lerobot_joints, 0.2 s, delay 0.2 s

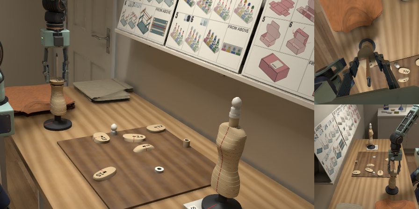R joints -48 14 -10 122 3 45 -53, 332 243 207, 0 0 -100, 100 -2 0, 55. Torso joints 394. Base. Camera -115 -1189 634, 51 79 -33, 85 -52 7
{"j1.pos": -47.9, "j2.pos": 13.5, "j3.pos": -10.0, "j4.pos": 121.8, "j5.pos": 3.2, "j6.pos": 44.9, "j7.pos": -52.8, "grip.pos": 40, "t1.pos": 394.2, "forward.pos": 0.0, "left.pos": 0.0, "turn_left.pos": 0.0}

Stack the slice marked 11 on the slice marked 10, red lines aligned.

{"j1.pos": -47.8, "j2.pos": 14.0, "j3.pos": -9.9, "j4.pos": 122.1, "j5.pos": 3.3, "j6.pos": 44.0, "j7.pos": -52.8, "grip.pos": 37, "t1.pos": 394.2, "forward.pos": 0.2, "left.pos": -0.1, "turn_left.pos": 0.0}
